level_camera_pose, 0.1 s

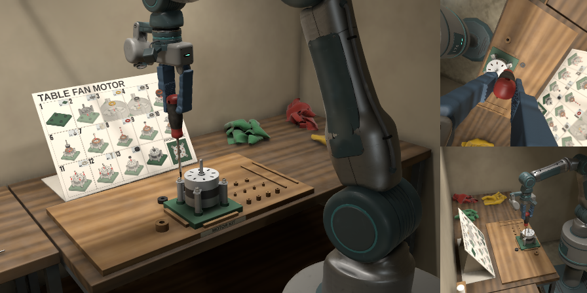R -118 306 1093, 0 100 1, -73 -1 68, 31. Base. Camera 579, -1 35 94, 100 2 0
R470577523500600501427499568031 B500500500

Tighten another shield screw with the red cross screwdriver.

R472578524501600502474498596022
